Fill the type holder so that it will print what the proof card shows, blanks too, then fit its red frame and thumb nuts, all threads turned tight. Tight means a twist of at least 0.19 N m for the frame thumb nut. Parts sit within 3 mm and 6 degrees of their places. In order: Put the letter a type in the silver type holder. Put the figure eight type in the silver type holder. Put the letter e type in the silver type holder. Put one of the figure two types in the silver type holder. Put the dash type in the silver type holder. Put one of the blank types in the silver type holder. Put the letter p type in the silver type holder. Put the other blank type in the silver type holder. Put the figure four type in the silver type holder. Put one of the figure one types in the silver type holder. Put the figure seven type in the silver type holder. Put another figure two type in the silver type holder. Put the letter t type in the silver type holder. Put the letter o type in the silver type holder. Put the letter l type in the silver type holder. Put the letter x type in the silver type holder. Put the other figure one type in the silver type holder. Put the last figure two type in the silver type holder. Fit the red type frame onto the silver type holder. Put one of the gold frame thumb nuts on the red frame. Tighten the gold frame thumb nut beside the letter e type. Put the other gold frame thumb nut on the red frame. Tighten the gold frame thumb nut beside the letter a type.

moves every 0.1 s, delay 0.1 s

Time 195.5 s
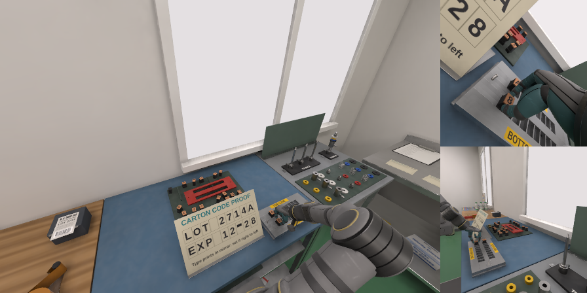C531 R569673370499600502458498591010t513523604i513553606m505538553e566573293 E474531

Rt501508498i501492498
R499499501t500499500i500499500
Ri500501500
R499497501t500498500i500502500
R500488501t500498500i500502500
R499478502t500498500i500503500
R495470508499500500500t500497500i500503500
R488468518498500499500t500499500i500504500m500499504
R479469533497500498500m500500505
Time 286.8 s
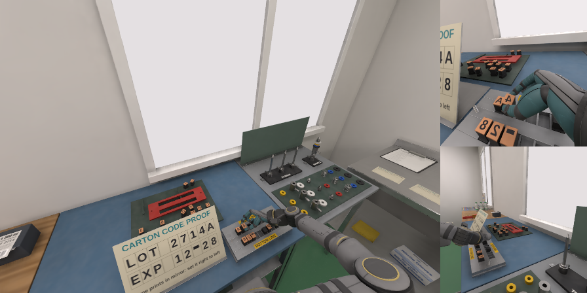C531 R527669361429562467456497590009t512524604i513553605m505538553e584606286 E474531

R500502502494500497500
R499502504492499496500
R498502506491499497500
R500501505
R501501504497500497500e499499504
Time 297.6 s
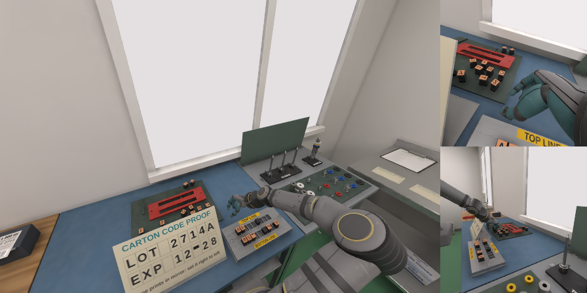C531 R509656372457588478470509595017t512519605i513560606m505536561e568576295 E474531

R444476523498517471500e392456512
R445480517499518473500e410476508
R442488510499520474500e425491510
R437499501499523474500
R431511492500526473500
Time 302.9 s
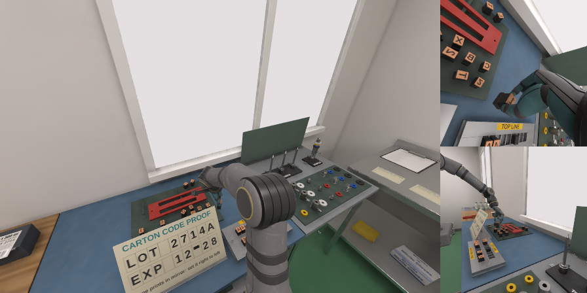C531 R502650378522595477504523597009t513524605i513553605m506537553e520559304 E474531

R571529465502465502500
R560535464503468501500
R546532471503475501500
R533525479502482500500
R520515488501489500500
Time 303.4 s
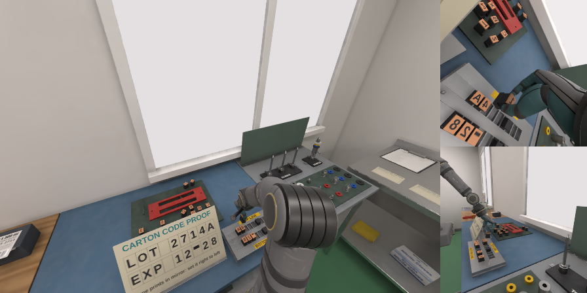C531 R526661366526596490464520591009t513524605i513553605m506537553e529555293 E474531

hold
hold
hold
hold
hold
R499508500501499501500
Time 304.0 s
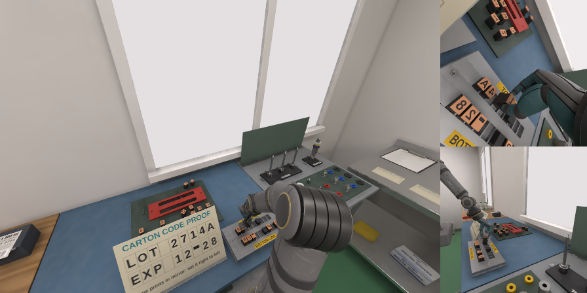C531 R530663364527596492457519588009t513524605i513553605m506537553e534555293 E474531

R498516500
R498521500502499501500
R499520501
R499513503
R499508504
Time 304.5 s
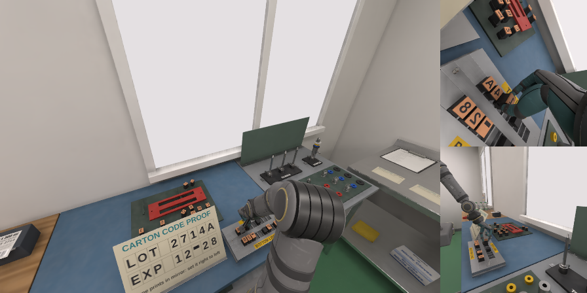C531 R530669364526596494456517588009t513524605i513553605m506537553e535557296 E474531

R499504503503500501500
R500502500506501503500
R502502497507501504500
R503501497507501505500
R504501498505500503500
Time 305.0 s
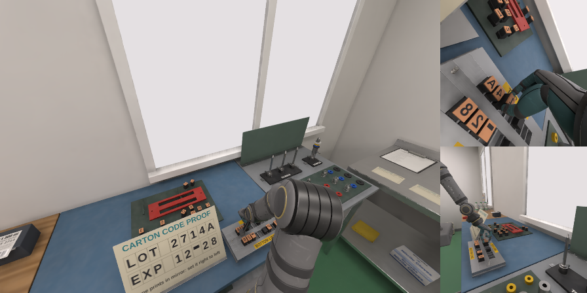C531 R530671364524597499456511589009t513524605i513553605m506537553e535558298 E474531

R503501499504500501500
R500503499504500496500
R496505499505500492500
R494506498505500490500
R495505498505500491500
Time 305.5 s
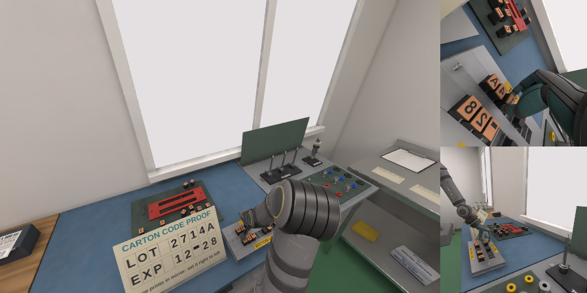C531 R530672364526597505457507590009t513524605i513553605m506537553e535557298 E474531

R498503499
hold
R500501500500500498500
hold
hold
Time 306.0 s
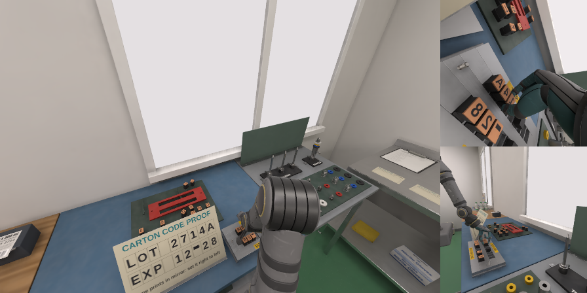C531 R529673363532594508457507590009t513524605i513553605m506537553e528557300 E474531

hold
hold
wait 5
Rt501509498i501492498
Rt501500500i500499500
R499499501t500499500i500501500
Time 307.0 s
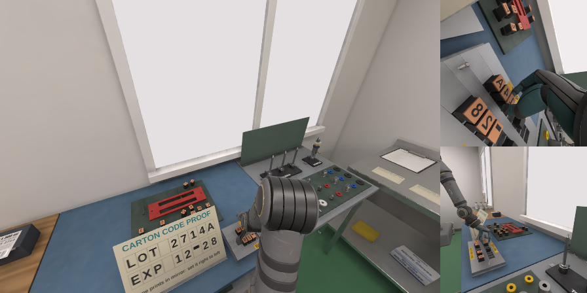C531 R529673363533594508457507590009t513524605i513553605m506537553e528557300 E474531

R499497501t500498500i500501500
R500488501t500498500i500502500
R500478501500501500500t500497500i500502500
R498470505497505501500t500496500i500504500m500499503
R495469509494509502500t500497500m500499506
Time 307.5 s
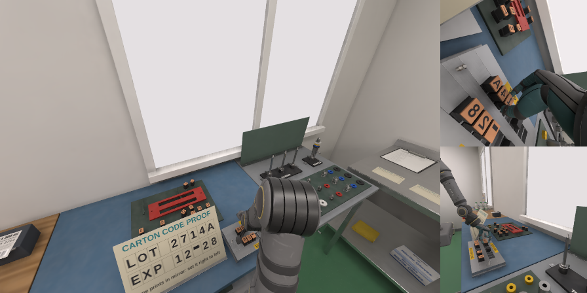C531 R529671364533594508457507590013t513521605i513556606m506537553e527556298 E474531

R491473512493512503500m500499506
R489478513493514504500m500500505
R489482512494514504500m500500504
R490484512494514504500m500500502e482501499
R490485512495515504500m500500502e487501501
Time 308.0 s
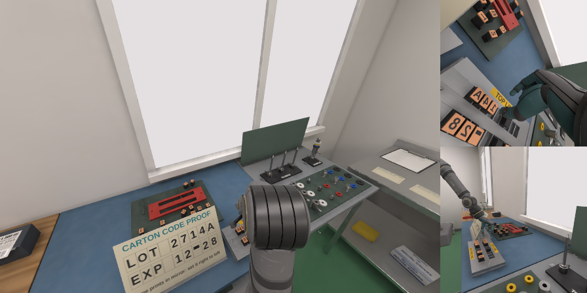C531 R526661367529596496470513595017t513518605i513560606m506536561e519554292 E474531

R485480516495522505500e485502502
R477474519495531505500e480503503
R470472520496539505500e474505504
R465473519498543504500
R464480516501545502500
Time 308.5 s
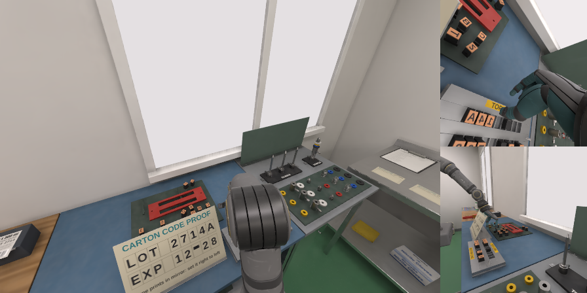C531 R519653372519596482499519598017t513518605i513560606m506536562e512555293 E474531

R462486514502545500500
R461494511503545498500
R461501509502544496500
R461507506502544495500
R461512504501543495500
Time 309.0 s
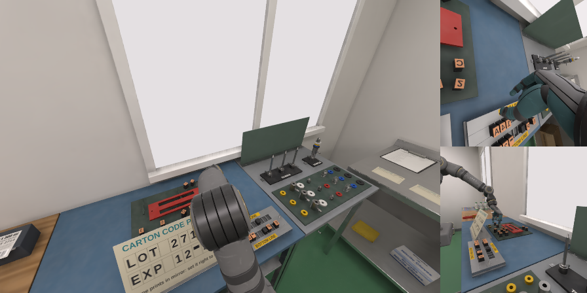C531 R505648377506597475554518582017t513518605i513560606m506536562e497560297 E474531

R461516501500543494500
R461519499499543494500
R461521496498543494500
R462522494497543494500
R462522491497543495500
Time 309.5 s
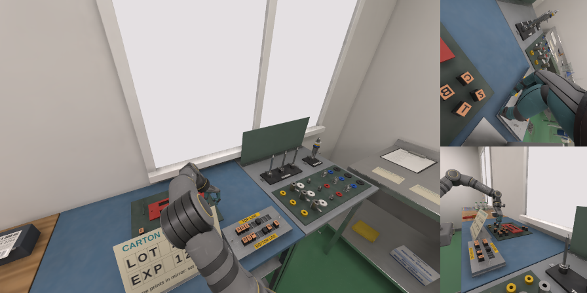C531 R490653378499597474591512540017t513518605i513560606m506536562e482575305 E474531

R463522489496543495500
R463521486496543495500
R464519484495542495500
R466517483495540496500
R469515484495537497500
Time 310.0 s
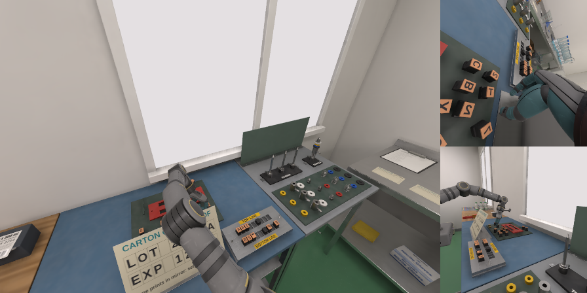C531 R475662373491596473599505484017t513518605i513560606m506536562e477593316 E474531

R476512487495530498500
R483509490496523499500
R490505494497514500500
hold
hold
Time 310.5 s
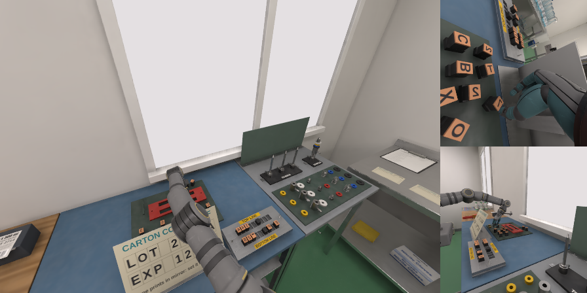C531 R465667368483595473585500447017t513518605i513560606m506536562e479604323 E474531

hold
hold
R501508500501501500500
R501516500
R501521500
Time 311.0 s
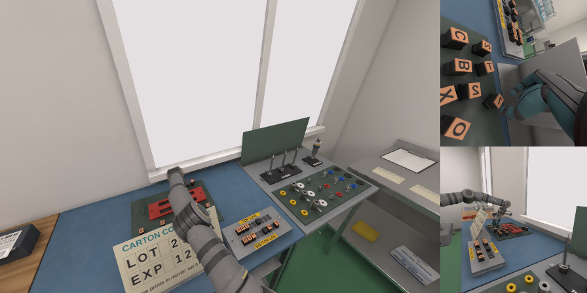C531 R465668368482595473583500445017t513518605i513560606m506536562e480604323 E474531

R501521500t500504500i500496500
R501516500t500506500i500494500
R501511500t500506500i500494500
Rt500506500i500495500
Rt500504499i500495499
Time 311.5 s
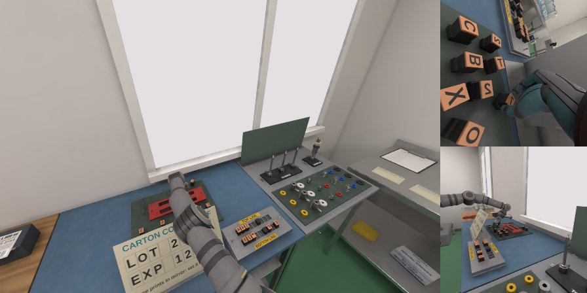C531 R465674368482595473583500444010t513523605i513555606m506536562e479608324 E474531

Rt501510497i502489497m500500498
Rt502514495i503485494m500500497
Rt501513496i502487496
Rt502514496i502486495m500500497
Rt502515495i502485495m500500497
R500494500
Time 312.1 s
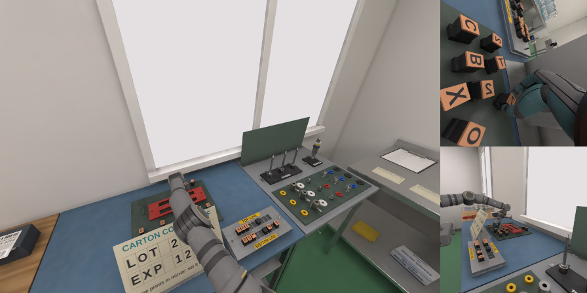C531 R465675368482595474583500445008t513524604i513553605m506536559e479608324 E474531

R500487500m500500497
R501476500
R502468501
R505466502501496500500m500500498
R509469504502490500500
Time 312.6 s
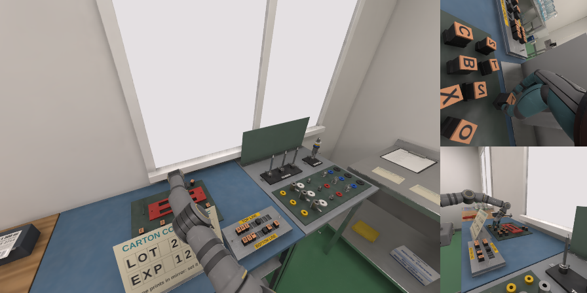C531 R465669368482595474583500445008t513524604i513553605m506536556e479605323 E474531

R515474507504481500500
R520479510505473500500m500501498
R525482513507466501500
R529482515508462501500e492464470
R531482514508459502500e495459466
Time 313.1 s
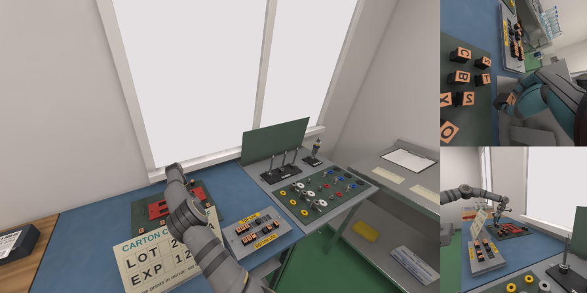C531 R470660371488596475594503466009t513524604i513553605m506537553e478595318 E474531

R533481514508458503500e500457464
R534481512508458504500
R536482511508458505500
R537483509507458506500
R538485508507458507500
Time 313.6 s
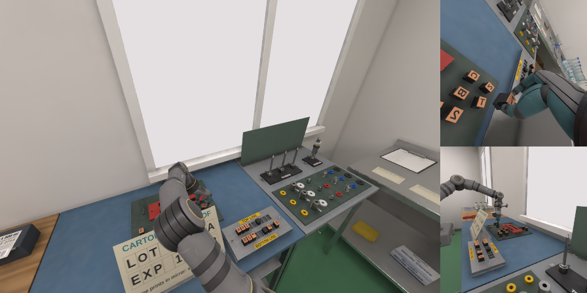C531 R483653376495598481598508520009t513524604i513553605m506537553e478579305 E474531

R539487506506459508500
R541489505506459508500
R542491503504459509500
R543493501504459509500
R544496499502458509500
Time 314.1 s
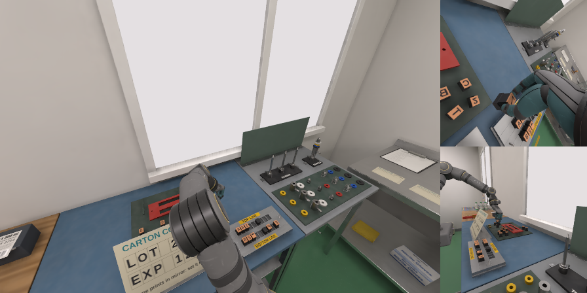C531 R498648379494599486572514568009t513524604i513553605m506537553e492562296 E474531

R544498497502458508500
R545501495502458507500
R545503493503459505500
R545507491504459503500
R544511488506460500500
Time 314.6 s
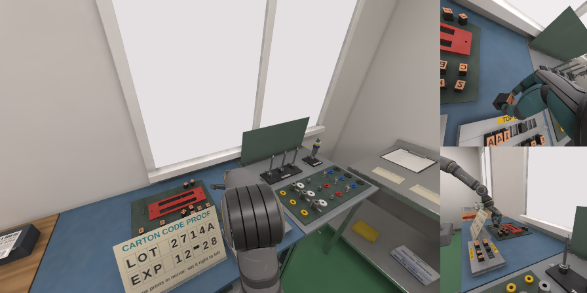C531 R514647377491598484523518596009t513524604i513553605m506537553e513555293 E474531

R541516485509462497500
R538520483513464495500
R532523481516469492500
R525525481518475490500
R519526482519481488500
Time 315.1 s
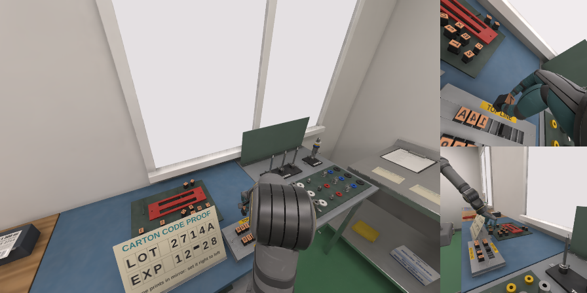C531 R529654371500600493475507597009t513524604i513553605m506537553e523554293 E474531

R514525484518487489500
R511521487515492490500
R508515492511496493500
R505508496506498495500
hold
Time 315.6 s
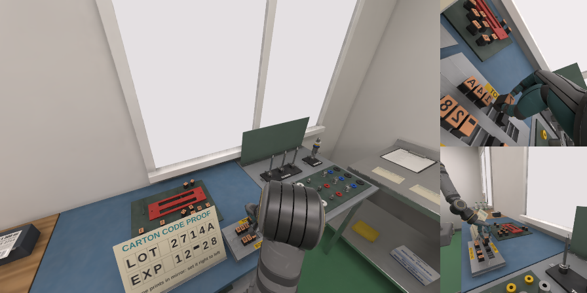C531 R535663366512598515458491590009t513524604i513553605m506537553e526555294 E474531

hold
R500500501
hold
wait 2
R499498502494499502500
R499497503488498504500
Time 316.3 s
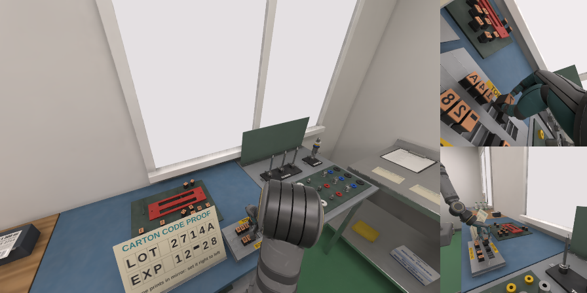C531 R535663366514597518457490590009t513524604i513553605m506537553e526555295 E474531

R500497505483498505500
R501497505481498505500
R502498504485499503500
hold
hold
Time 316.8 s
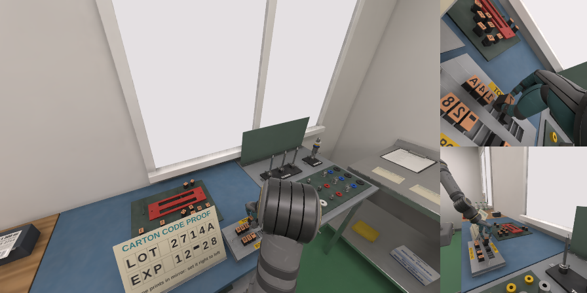C531 R535662367508600499455505589009t513524604i513553605m506537553e527556297 E474531

hold
R500500500
hold
R500502500
R500509500
R499517500
